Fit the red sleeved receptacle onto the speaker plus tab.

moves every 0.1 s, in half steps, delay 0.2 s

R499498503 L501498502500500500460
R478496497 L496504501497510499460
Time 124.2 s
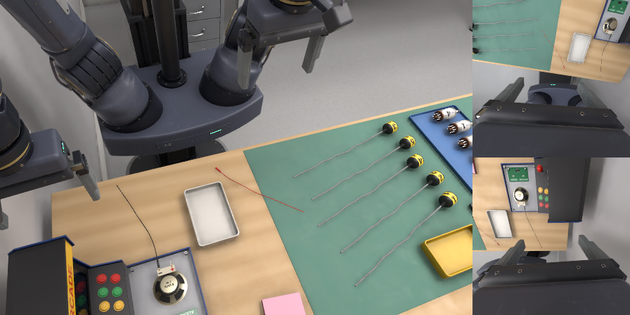C554 R442608301500600500408500460110e413543374 L522590355500600500408500460110e539542431

R444490489 L492512502496526499460
R435488487 L484526501493544498500
R449490493 L475544500489562497460
R474496498 L471554501485572500460
R490498501 L469556502486574502460
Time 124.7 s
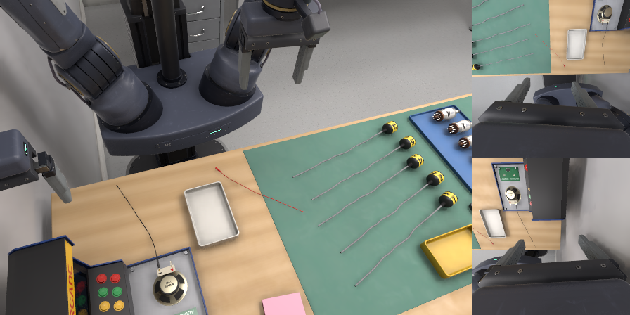C554 R431607299500600500408500460110e411543374 L520594355501600496401500484077e540542432

R494498500 L468558500486576502466
L466558500487576504500
L467558502487574506500
L470558503488574508500
L470560503490576509500
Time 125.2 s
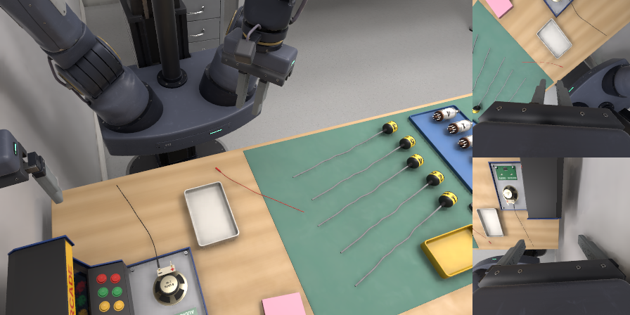C554 R430607299500600500408500460109e410543374 L512610355491599486414500552022e542542436

L472558505491574511500
L475560506492576513500
L477560507494576513500
L477560507498574513500
L480560509500574513500
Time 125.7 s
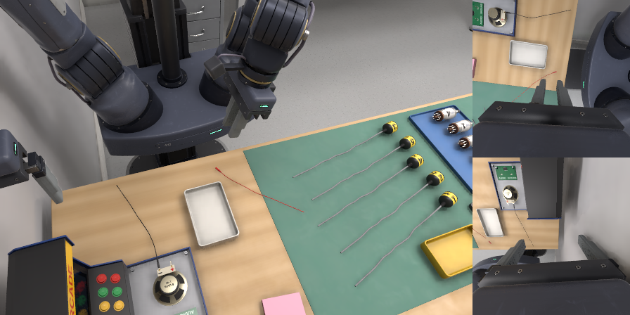C554 R430607299500600500408500460109e410543374 L504627356472595491469500595022e543543432

L484560509500574513500
L487562511500576515500
L490562509502572514500
L492562509506568511500
L494558508504552507500
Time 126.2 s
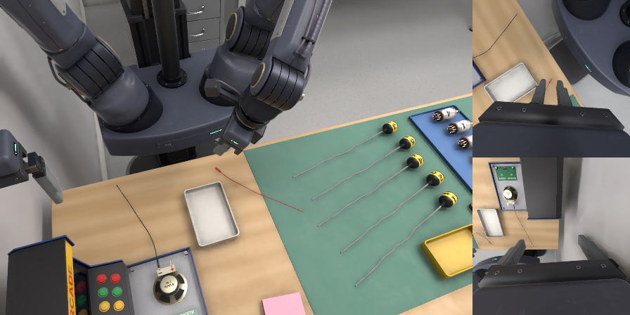C554 R430607299500600500408500460109e410543374 L500644358462591516538500592022e547548412

L496550506501530504500e498528448
L497540505501514502500e496518468
L499528503
L500520500
L500512500
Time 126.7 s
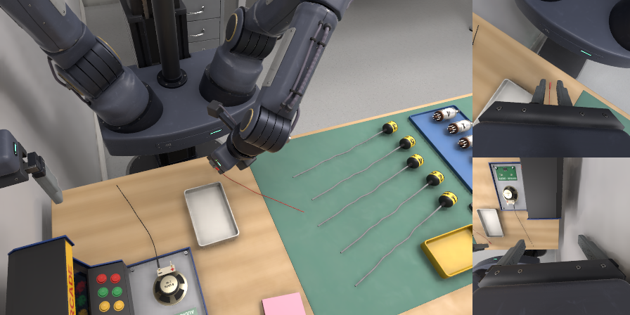C554 R430607299500600500408500460109e410543374 L499658359465588532567500574022e548557394

L499504503
L499500503
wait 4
L499498503
hold
hold
L498498501
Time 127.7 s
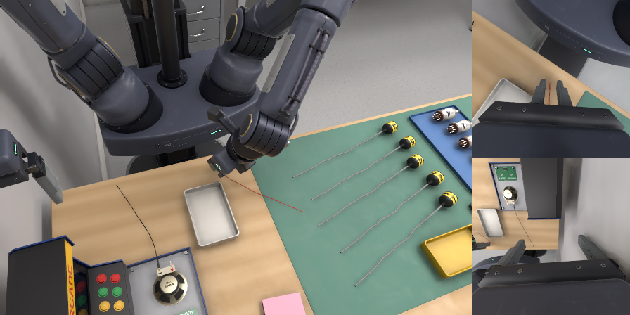C554 R430607299500600500408500460109e410543374 L499660359465588532567500574022e548558393

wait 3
L499506503
L498514501
L498522501
L498524501
L498518501
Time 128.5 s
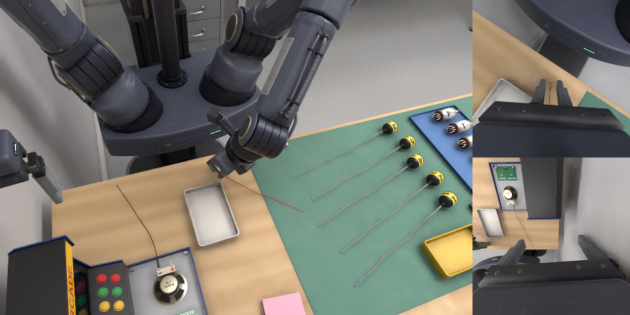C554 R430607299500600500408500460109e410543374 L499663359465588532567500574022e548558392

L500508500
hold
hold
L499500503500498500478
hold
hold
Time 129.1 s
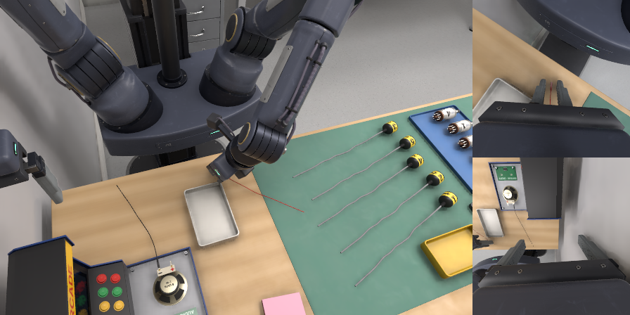C554 R430607299500600500408500460109e410543374 L499666359465588532567500574022e548560389

hold
hold
hold
hold
hold
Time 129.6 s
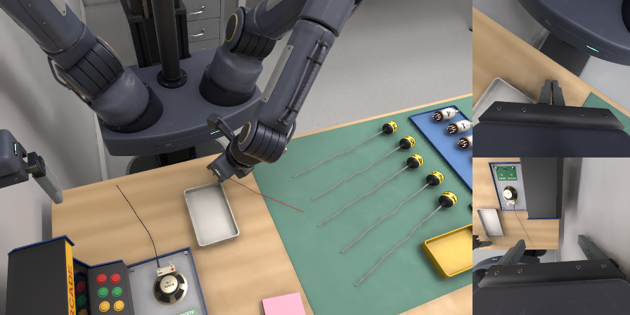C554 R430607299500600500408500460109e410543374 L499666359465588531566500575003e548560389

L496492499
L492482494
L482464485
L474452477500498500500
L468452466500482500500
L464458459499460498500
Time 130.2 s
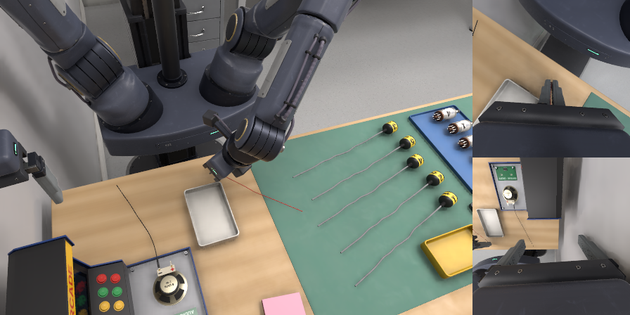C554 R430607299500600500408500460109e410543374 L496660356465588531566500575003e547559390

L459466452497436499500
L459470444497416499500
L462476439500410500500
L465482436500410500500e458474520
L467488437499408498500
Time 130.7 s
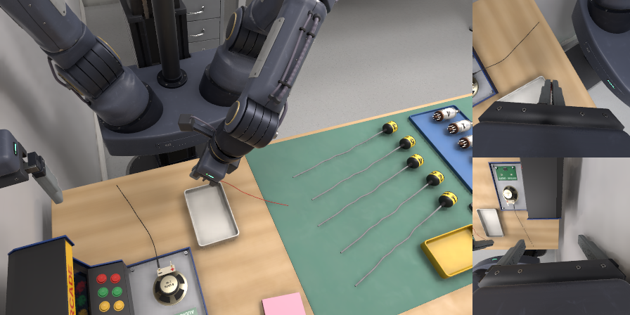C554 R430607299500600500408500460109e410543374 L486651343455589508518500598003e543554395

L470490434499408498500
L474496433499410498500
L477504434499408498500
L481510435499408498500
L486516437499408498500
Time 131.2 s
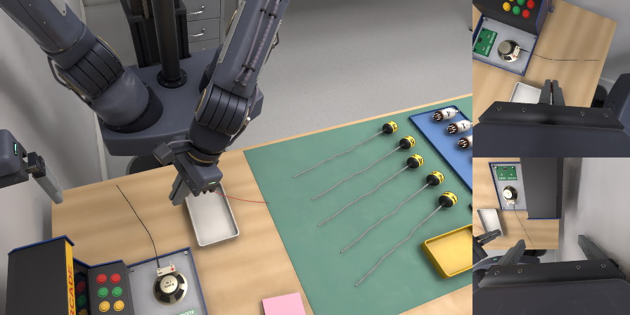C554 R430607299500600500408500460109e410543374 L478649325465589472437499578003e526549398

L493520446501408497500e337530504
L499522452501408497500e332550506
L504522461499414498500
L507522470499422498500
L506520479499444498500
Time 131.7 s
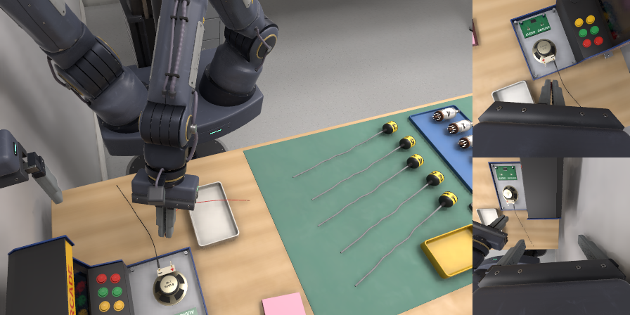C554 R430607299500600500408500460108e410543374 L475654309499590457400500503003e487554398

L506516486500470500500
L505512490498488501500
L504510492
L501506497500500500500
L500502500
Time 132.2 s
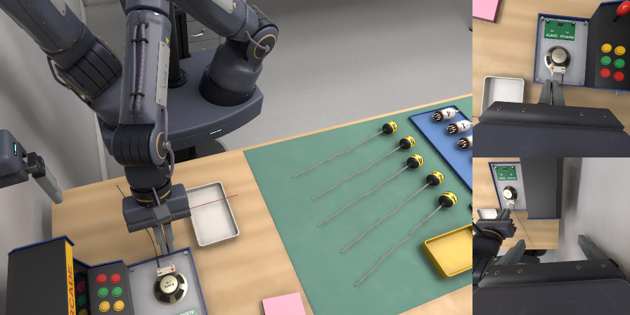C554 R430607299500600500408500460108e410543374 L477658304514590458405500467003e469567397

L501500502
L501500502
hold
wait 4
L500502500488500495500
L501506497477500493500
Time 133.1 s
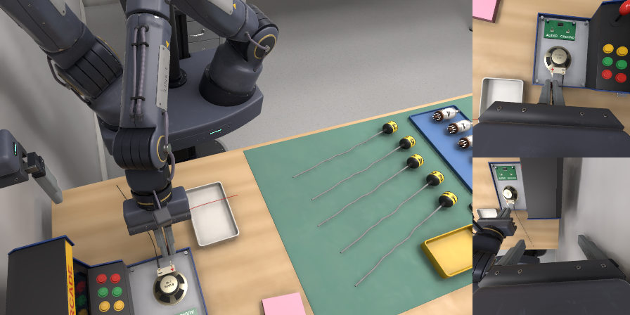C554 R430607299500600500408500460108e410543374 L477659303514590459405500468003e469567396

L501504497477500493500
L501500497486500494500
L500498500492500496500
hold
hold
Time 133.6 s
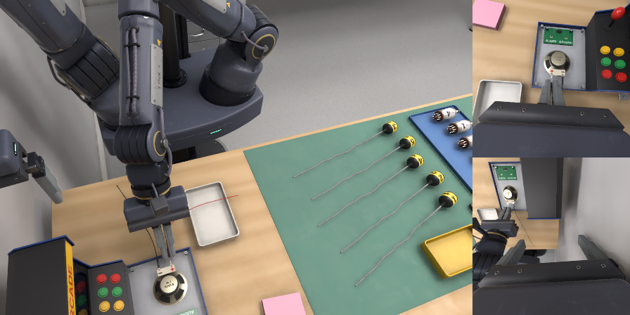C554 R430607299500600500408500460108e410543374 L477660302519582446405500468003e463570400

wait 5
L500500500
L500500500498500501500
L502500499
L500498500497500499500
L500498500
L501498497
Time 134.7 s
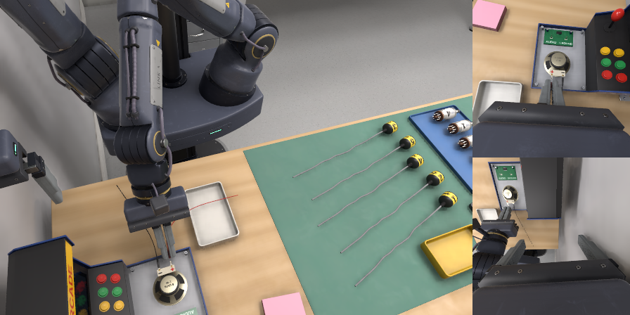C554 R430607299500600500408500460108e410543374 L477660302519581445405500468003e462570400

hold
L501498497
L501498497
L501498497
L501498497
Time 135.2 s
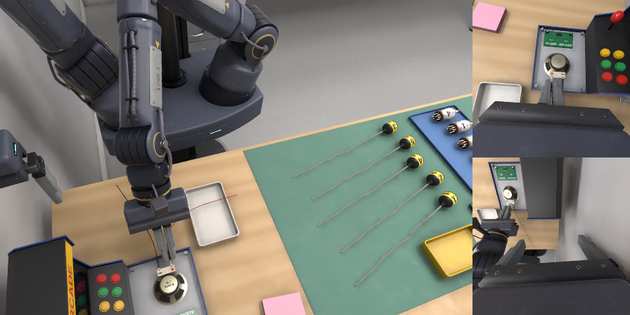C554 R430607299500600500408500460108e410543374 L478660301519581444405500467003e462571400

L503498495
hold
hold
hold
L503498495
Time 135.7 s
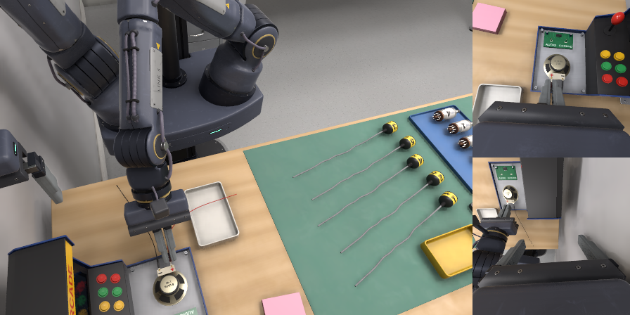C554 R430607299500600500408500460108e410543374 L478660300519581445405500468003e462571399

L502496493
L503496491
L505496488
L504496486
L506494486
L506494486
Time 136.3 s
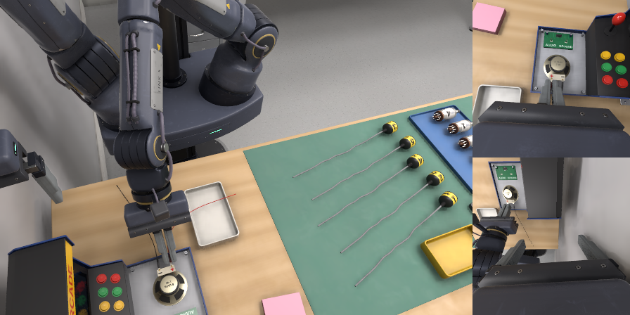C554 R430607299500600500409500460108e411543374 L478660300519582446405501467003e463571398

L505494484
hold
L505494488
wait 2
L504496492
L501498497
L501498502
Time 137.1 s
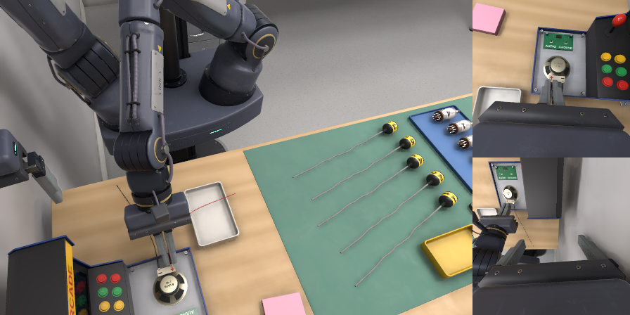C554 R430607299500600500409500460108e411543374 L478660299519582446405501468003e463571397

L497500505
L498500507
hold
hold
L499500504503500501510
